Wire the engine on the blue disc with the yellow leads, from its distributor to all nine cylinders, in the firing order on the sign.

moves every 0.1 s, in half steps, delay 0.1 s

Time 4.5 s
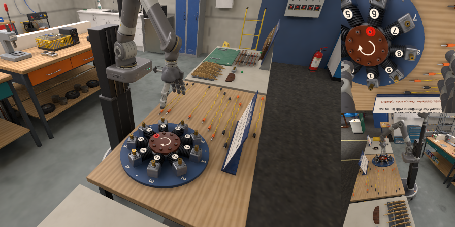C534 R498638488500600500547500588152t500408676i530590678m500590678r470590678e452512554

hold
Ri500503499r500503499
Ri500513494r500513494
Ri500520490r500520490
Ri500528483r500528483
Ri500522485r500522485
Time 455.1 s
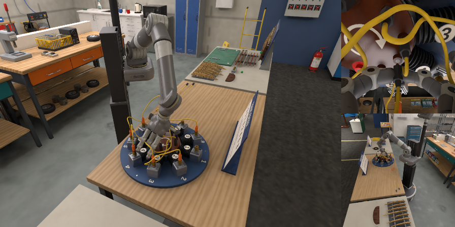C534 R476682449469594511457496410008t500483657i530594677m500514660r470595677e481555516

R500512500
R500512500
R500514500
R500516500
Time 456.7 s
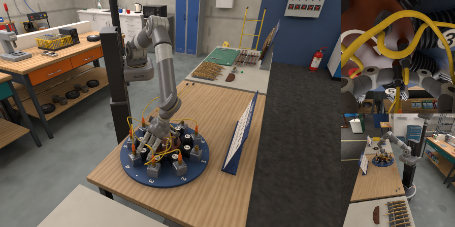C534 R476685448469595510457495410008t500483657i530594677m500514660r470595677e481557516

R500500500
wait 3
Rt500524484
Rt500520490i500505497m500468479r500505497
Rt500500506i500517491m500492501r500516491
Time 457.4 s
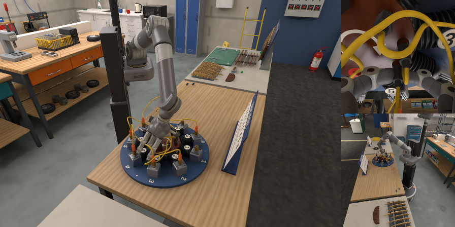C534 R476685448469595510457495410008t500483657i530594677m500514660r470595677e481556516

Rt500477515i500526484m500522513r500517491
Rt500470514i500522485m500532514r500521487
Rt500470510i500514489m500537512r500516489
Rt500484503i500508493m500520504
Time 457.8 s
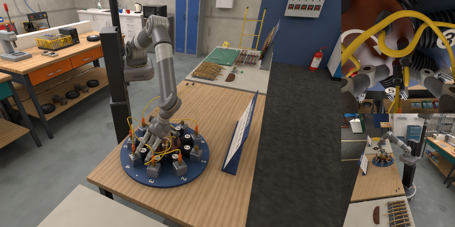C534 R476685448469595510457495410047t500465670i530619662m500536674r470616664e481556516

Rt500489501m500505500r500506494
Rt500492499m500497499
Rt500494497
hold
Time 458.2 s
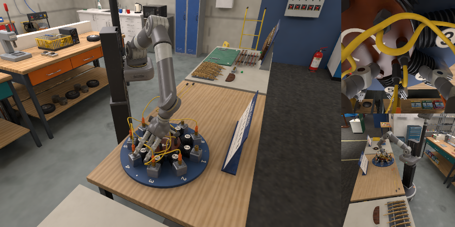C534 R475685448469595510457496410067t500456671i530624657m500546675r470624657e481556515

R502496502500500502500
R504482501t500497501
R510450500510500496500
R514416502524500488500t500500502
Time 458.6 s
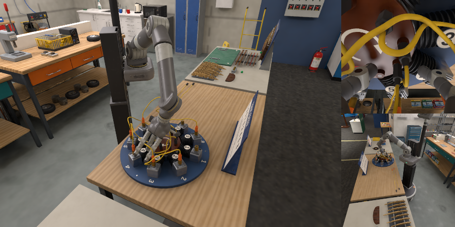C534 R476682449469594512457497410070t500452670i530624657m500545675r470624657e480555516

R526404520531500482500
R539412550531502480500t500502502
R552422574527502481500
R556430586525504481500
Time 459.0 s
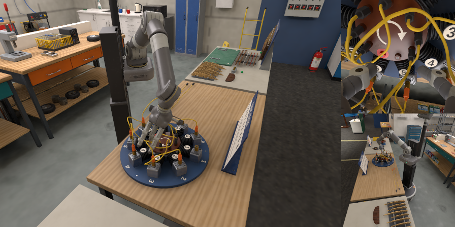C534 R484663456481593531458521412069t500452672i530624657m500545675r470624657e474548518

R556434590525504481500
R556434588523504480500
R555428584521504482500
R553418580520504486500
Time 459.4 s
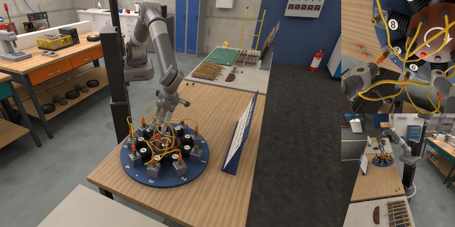C534 R496648475495589546461541418068t500453673i530624657m500545675r470624657e471537526

R548406565514502489500e482458538
R543396551509500494500t500502497m500498497e481460542
R535386539506500497500t500507492m500490485
R529382529t500512485m500488485
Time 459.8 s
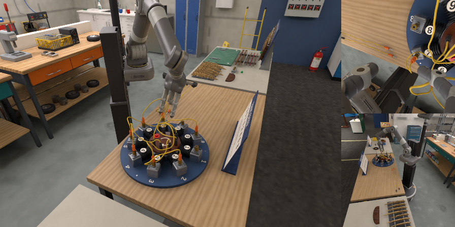C534 R506627489501585553463549421065t500454672i530624657m500543673r470624657e468528536

R525418552500492500500t500511488m500489490
R522474592494482501500t500508492m500490497
R522516616492476501500m500494500
R523534620490474500500t500502499m500494500
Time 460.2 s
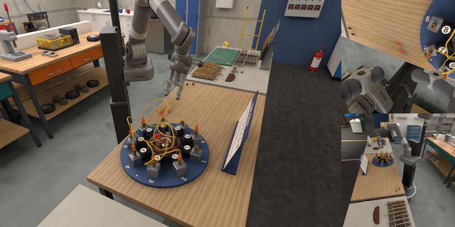C534 R512614504497587550470547417038t500467658i530625657m500528660r470624657e466519550

R522544614489474498500t500502501m500495500
R520546612489474498500t500505502
R520544616489476498500t500504501m500498499r500500501
R520544616489476498500t500510497i500496503m500489494r500498502
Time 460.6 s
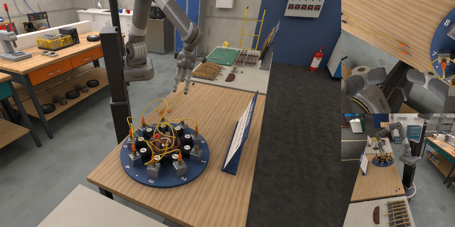C534 R516624529488590541488540409028t500471658i530625657m500523660r470624657e464513565

R520546614489474498500t500503500i500501500m500500499r500500501
R522546614491474495500t500505498i500498502m500492497r500497503
R522546614491474493500t500499501i500502499m500505503r500501499
R520544614491476493500
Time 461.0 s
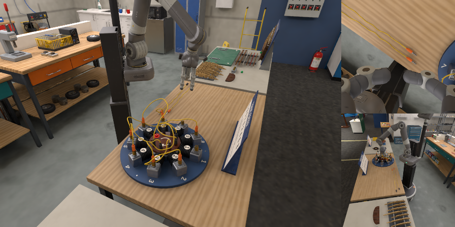C534 R521635555483594531507533406017t500476657i530624658m500517657r470624658e463511574

R520544614491476493500
R520544614491474493500r500504496e513500518
R520546614493474493500
R520546614492476491500r500505496
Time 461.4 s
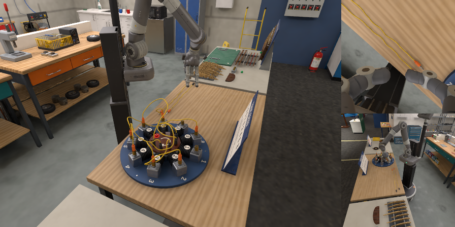C534 R525645580482596520527525407023t500475658i530625657m500522660r470621660e467512578

R520546614492476491500
R520546614494474491500r500503497
R522546614494474489500r500501499
R522546614494474489500
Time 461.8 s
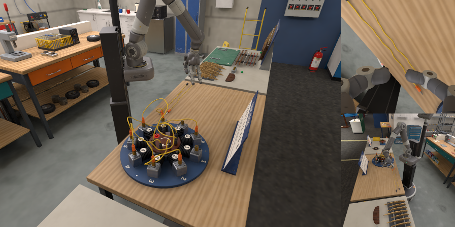C534 R529656605484598511547517413024t500475658i530625657m500522660r470625657e477515584

R522544614494474489500
R522546614496474489500
R522546616496474489500
R522546614496474489500
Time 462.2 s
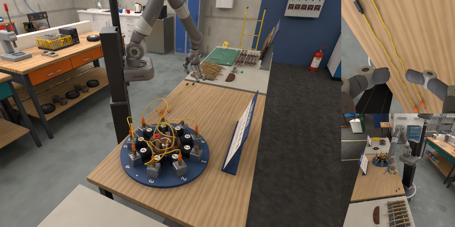C534 R534666631490599504564509424024t500475658i530625657m500522660r470625656e490521596

R522546612496474489500e546542567
R521548610498476488500
R524554601498478488500
R524562591498480490500
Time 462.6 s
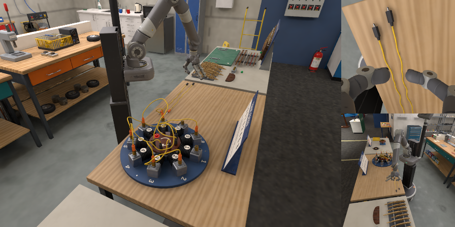C534 R539677656497600500578502438024t500475658i530625657m500522660r470625656e500532613

R522562569499486492500
R519556541501492494500
R513538516501496496500
hold
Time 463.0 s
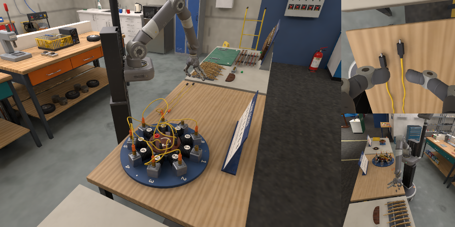C534 R542690669502600499584498446024t500475658i530625657m500522660r470625656e505542624

hold
hold
hold
hold
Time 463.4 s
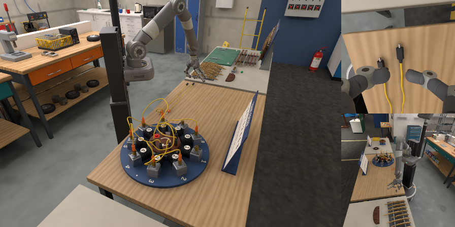C534 R543690669503600499584497446024t500475658i530625657m500522660r470625656e505542624

R506516501
R511532504
R514546508498502500500
R514554510
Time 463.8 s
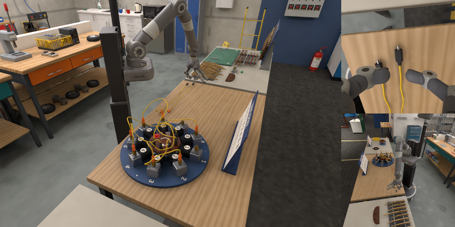C534 R545695670502600499584497446024t500475658i530625657m500522660r470625656e508547627

R511550506
R507540503
R502526502
R500516502
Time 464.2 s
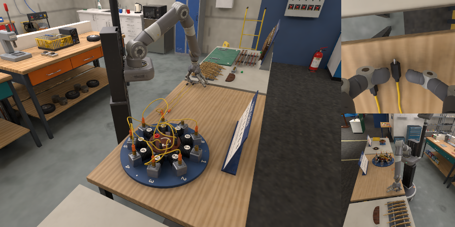C534 R547705671502600498584497445024t500475658i530625657m500522660r470625656e512554630

hold
hold
Rt500504500m500496500
Rt500505500m500495500
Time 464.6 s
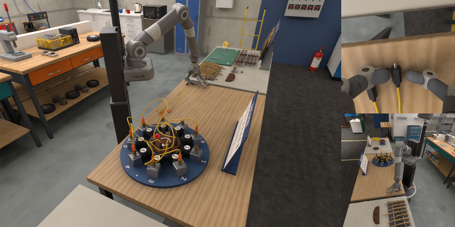C534 R547707671502600498584497445024t500475657i530625657m500522660r470625656e512554631

Rm500495500
Rt500504500m500495500
Rm500495500
Rt500499500m500499500
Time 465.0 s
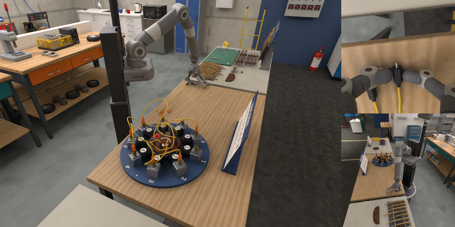C534 R547707671502600498584497445013t500480658i530625657m500516660r470625656e512554631

Rt500500499i500499501m500497498r500498502
Rt500501499i500496503m500496497r500495504
Rt500503499i500495505m500495498r500494505
Ri500495504r500494505
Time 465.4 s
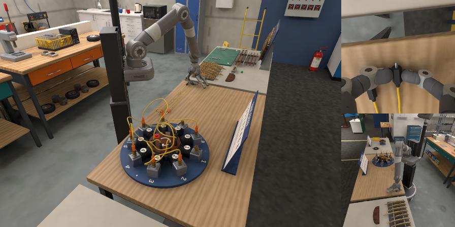C534 R547707671502600498584497445012t500480657i530621660m500515659r470621660e512554631

Ri500493506r500493506
Rt500503499r500493505
Rr500496503
Ri500500499r500499500
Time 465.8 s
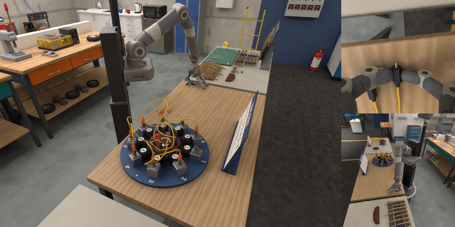C534 R547707671503600498584497445011t500480658i530615665m500515660r470614665e512554631

R500496500t500503499i500501499m500495498r500497502
R500480498
R501432492503502504500t500503499r500497502e491456459
R501386482503506506500t500503499m500496499r500497502e478428433
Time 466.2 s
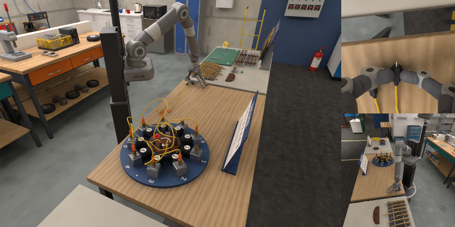C534 R547700671502600499583498445008t500481657i530613667m500513659r470612667e510550627

R502372453501514506500t500504498i500502498m500495498r500496502
R503380426499520506500i500501499m500494498r500495503
R505390410499524504500t500505498i500500499m500493497r500494503
R505394402497528505500t500506497i500501499m500492496r500494504
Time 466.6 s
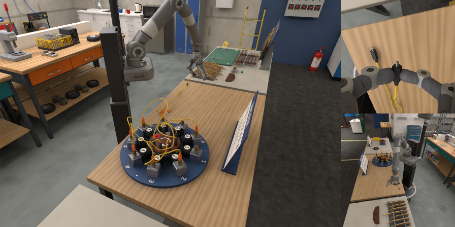C534 R548674657499600499575500434008t500482657i530610669m500513660r470606670e500531611

R503396400497528507500i500501499m500491495r500493504
R503396402497528507500t500507497i500501499r500493504
R503396402497528505500
R503396400497528505500i500502498r500495502
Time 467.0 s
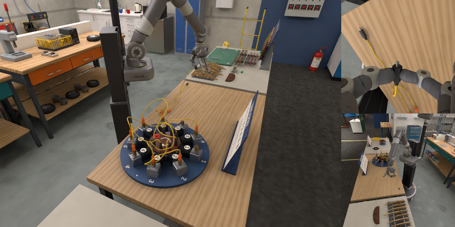C534 R548651635496600499559501419007t500482658i530605672m500513660r470599675e484519598

R503396400497528507500
R505396402497526507500
R505396400497526507500
R503394400497528507500
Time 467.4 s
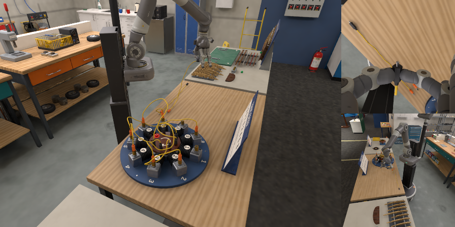C534 R549628613493600499541502409007t500483658i530602674m500513660r470595676e470512592

R505394400497528507500
R505396400499528506500
R505396400499528506500
R507396399499528506500
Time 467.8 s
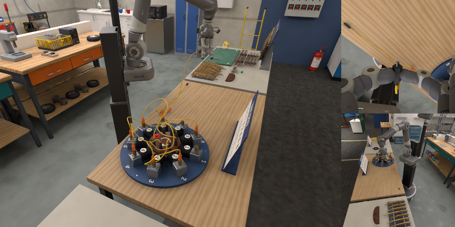C534 R550605592489599501520503402007t500483658i530602674m500513660r470595676e462510588

R516404396499530504500
R532416393498530500500
R558440392497532496500
R583468392497534492500e573524463
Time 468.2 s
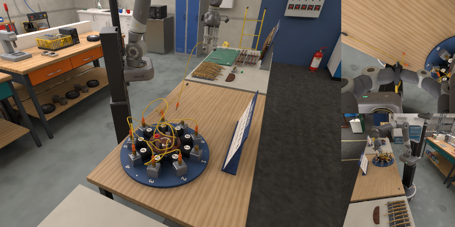C534 R557586569490599503497502400007t500483658i530602674m500513660r470595676e467511584

R597490394496532490500e582532457
R595506392494530489500e580536458
R568528387494526489500
R534548380494518491500
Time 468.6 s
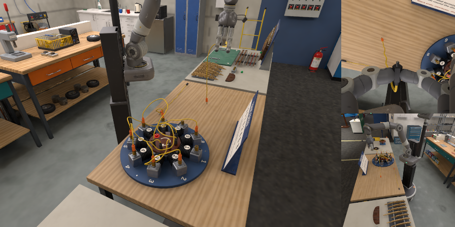C534 R575588545497600501475500403007t500483658i530602674m500513660r470595676e483518575

R495564379497510494500
R468576384
R454580386
R450580389
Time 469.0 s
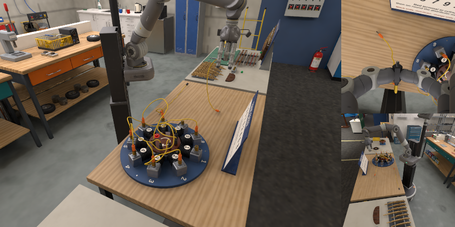C534 R571604520499600501471500404007t500483658i530602674m500513660r470595676e485522566

R451580391
R452580391
R453580392
R451580391
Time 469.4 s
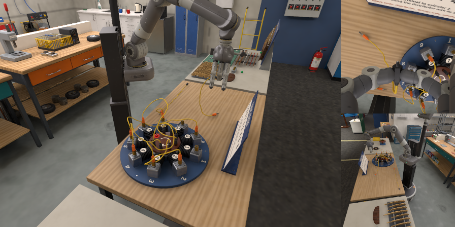C534 R560621496499600501471500404007t500483658i530602674m500513660r470595676e487526556

R453578392e503534437
R453578392
R451580393
R453578392
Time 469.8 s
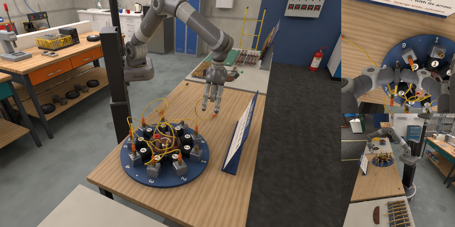C534 R549639472499600501471501404007t500483658i530602674m500513660r470595676e488536541

R453580393
R456580396
R462582407
R468584420
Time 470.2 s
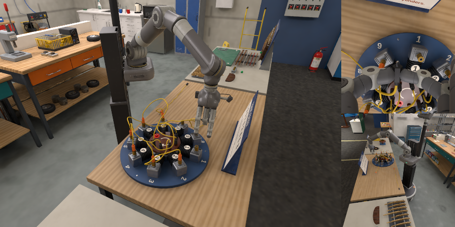C534 R540657450499600501470501404007t500483658i530602674m500513660r470595676e489551525

R475586435
R481582449
R488568464
R492550475
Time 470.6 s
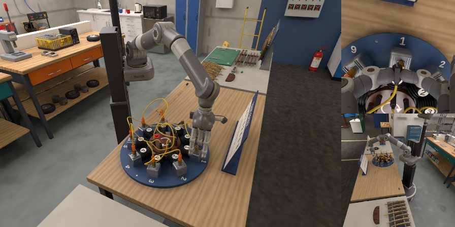C534 R535675438499600501470501405007t500483658i530602674m500513660r470595676e490566515

R498526488
R500508498
hold
hold
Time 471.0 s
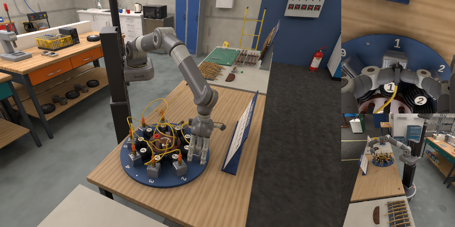C534 R534678436499600500470500405007t500483658i530602674m500513660r470595676e490569514

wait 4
R500500502
hold
hold
hold
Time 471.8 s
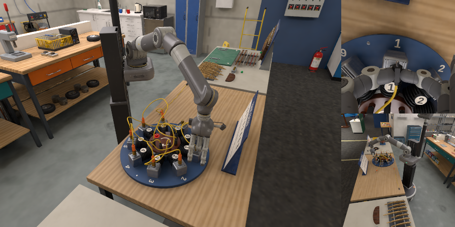C534 R534678436500600500470500405007t500483658i530602674m500513660r470595676e490568514

R500504500
R498508500
R498512500500502498500
R498514500
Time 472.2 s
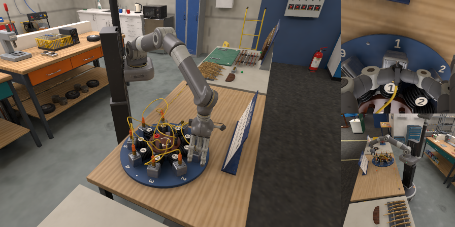C534 R534680436500600500470500405007t500483658i530602674m500513660r470595676e490569514

R498516502
R498520502
R498522500
R496524501
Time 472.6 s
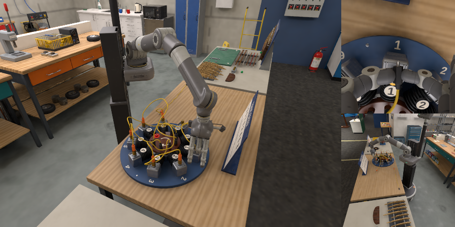C534 R535682436501600500470500405009t500483657i530602674m500515660r470595676e490570514

R494522503
R495516505
R494508503
R496504503
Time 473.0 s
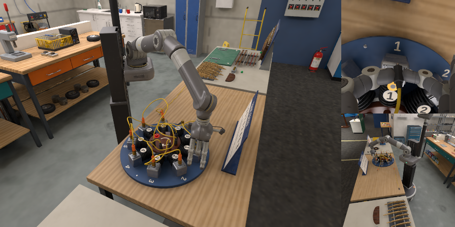C534 R534685436500600500470500405009t500483657i530602674m500515661r470595676e490571513

hold
hold
hold
hold
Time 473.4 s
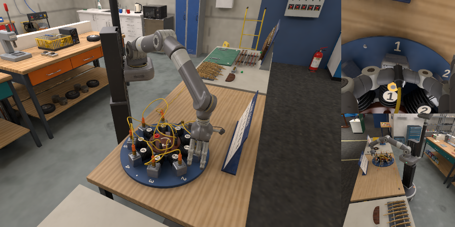C534 R534685436500600500470500405009t500483657i530602674m500515661r470595676e490571513

hold
hold
hold
Rt500511494i500508494m500478487r500504498
Rt500519488i500509494m500467476r500505498
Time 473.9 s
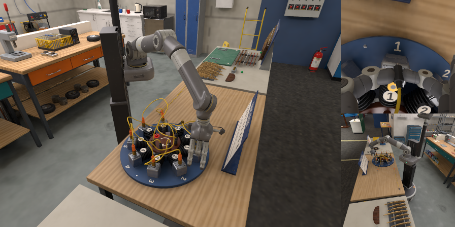C534 R535685436500600500470500405009t500483657i530602674m500515661r470596675e490571513

Rt500523484i500508495m500461468r500503499
R502496500i500506496m500461469r500499501
R506484499i500503498r500496502
R508450499e493478505
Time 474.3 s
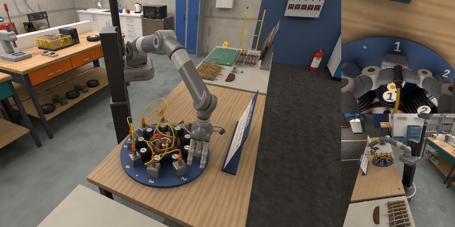C534 R535684436500600500469500405008t500483657i530607671m500514660r470598675e490571513

R508418497i500501499r500497501
R504404499
R502402500
R500402500
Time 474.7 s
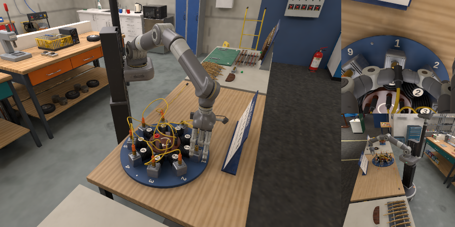C534 R536664436501600499469500405008t500483657i530603673m500514660r470595676e488562516

R496404501502504502500
R475412508503518504500
R452428516501534504500
R429454525501548506500
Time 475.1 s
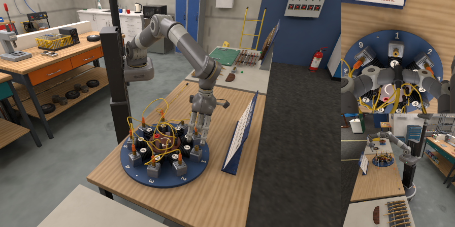C534 R531645437499600500457499410008t500483657i530603673m500514660r470595676e485551522

R414480529503560508500
R408496530505566507500
R406500531507568507500e471460519
R404500531507566507500e470466515
